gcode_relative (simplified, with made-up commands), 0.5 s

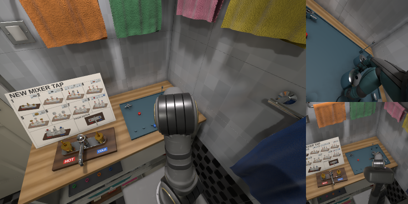R 450 -191 38, 0 0 -100, 90 -44 0, 53, tips 13 6 105, 20 72 105, 5 72 105. Base. Camera 13 122 623, 65 -32 -69, -45 -90 0

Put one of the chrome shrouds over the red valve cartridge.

G91 G1 X0.0 Y0.0 Z0.0 A0.0 B0.0 C0.0 S29.6
M100 (thumb) 0.2 8.1 -0.4
M100 (index) 0.0 -6.8 -0.4
M100 (middle) -0.1 -6.9 -0.3
